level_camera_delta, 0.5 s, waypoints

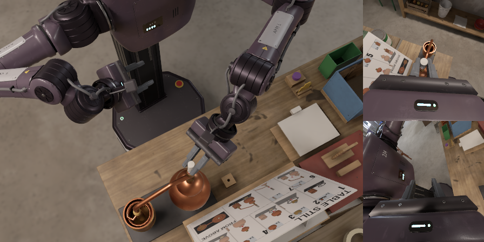R -103 790 453, 52 54 66, 43 51 -75, 42. L 18 854 228, -49 74 -45, -68 0 73, 17. Base. Camera 2022, -1 93 38, 100 1 0

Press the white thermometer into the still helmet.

R500500500 L500499501500500500517 B500500500
